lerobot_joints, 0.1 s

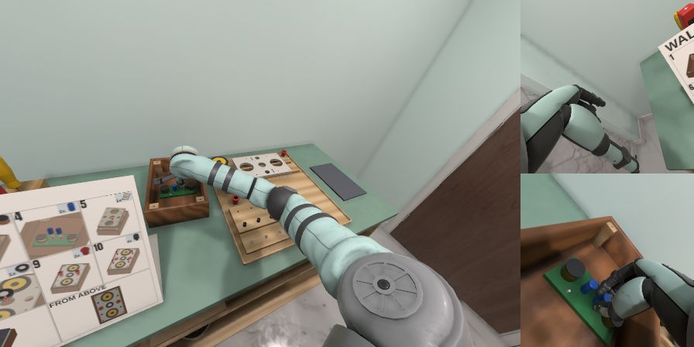R joints 64 40 -38 75 55 -88 78, 690 -236 38, 3 -1 -100, 96 -27 3, 5, tips 12 29 104, 20 46 104, 4 46 105. L joints 57 127 -36 114 113 -59 53, 479 453 317, 14 3 -99, -97 -20 -14, 61, tips 13 11 103, 13 -89 104, 5 -37 63. Torso joints 163. Base. Head -43 29. Camera 181 -60 528, 51 -60 -61, -66 -73 16
{"right_j1.pos": 64.0, "right_j2.pos": 40.3, "right_j3.pos": -37.8, "right_j4.pos": 75.4, "right_j5.pos": 54.8, "right_j6.pos": -88.2, "right_j7.pos": 78.5, "right_grip.pos": 6, "right_thumb_x.pos": 12.4, "right_thumb_y.pos": 28.6, "right_thumb_z.pos": 104.1, "right_index_x.pos": 19.7, "right_index_y.pos": 46.2, "right_index_z.pos": 104.5, "right_middle_x.pos": 4.1, "right_middle_y.pos": 45.8, "right_middle_z.pos": 105.5, "left_j1.pos": 56.8, "left_j2.pos": 126.5, "left_j3.pos": -35.7, "left_j4.pos": 113.7, "left_j5.pos": 113.1, "left_j6.pos": -58.6, "left_j7.pos": 53.0, "left_grip.pos": 76, "left_thumb_x.pos": 12.9, "left_thumb_y.pos": 10.7, "left_thumb_z.pos": 103.2, "left_index_x.pos": 13.0, "left_index_y.pos": -88.9, "left_index_z.pos": 103.9, "left_middle_x.pos": 5.0, "left_middle_y.pos": -36.8, "left_middle_z.pos": 62.8, "t1.pos": 162.7, "forward.pos": 0.0, "left.pos": 0.0, "turn_left.pos": 0.0, "pan.pos": -42.9, "tilt.pos": 28.7}

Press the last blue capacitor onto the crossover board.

{"right_j1.pos": 63.7, "right_j2.pos": 40.0, "right_j3.pos": -38.1, "right_j4.pos": 74.7, "right_j5.pos": 54.4, "right_j6.pos": -87.4, "right_j7.pos": 78.2, "right_grip.pos": 0, "right_thumb_x.pos": 13.4, "right_thumb_y.pos": 46.2, "right_thumb_z.pos": 98.2, "right_index_x.pos": 18.3, "right_index_y.pos": 39.6, "right_index_z.pos": 101.9, "right_middle_x.pos": 4.1, "right_middle_y.pos": 35.3, "right_middle_z.pos": 100.9, "left_j1.pos": 56.7, "left_j2.pos": 126.2, "left_j3.pos": -35.3, "left_j4.pos": 113.5, "left_j5.pos": 113.1, "left_j6.pos": -59.0, "left_j7.pos": 53.1, "left_grip.pos": 76, "left_thumb_x.pos": 12.7, "left_thumb_y.pos": 10.8, "left_thumb_z.pos": 103.4, "left_index_x.pos": 13.7, "left_index_y.pos": -88.7, "left_index_z.pos": 104.1, "left_middle_x.pos": 5.5, "left_middle_y.pos": -36.2, "left_middle_z.pos": 62.9, "t1.pos": 162.2, "forward.pos": 0.0, "left.pos": 0.0, "turn_left.pos": 0.0, "pan.pos": -42.8, "tilt.pos": 28.7}
